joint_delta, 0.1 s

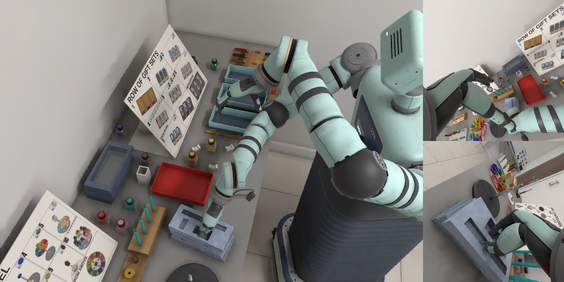R joints 71 2 -49 63 54 -72 19, 563 149 72, 25 -13 -96, 48 88 1, 8, tips 13 25 104, 13 54 105, 5 37 62. L joints 135 47 -82 96 127 -104 110, 471 8 435, 0 0 -100, -100 0 0, 81, tips 13 10 103, 18 -89 104, 3 -90 105. Torso joints 236. Base. Camera 566 646 1142, -2 -61 -79, -100 4 0

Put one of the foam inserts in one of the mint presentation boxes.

R500499500497499503498495t500504500i500496500m500500500 L499500500499500500499500 B500500500
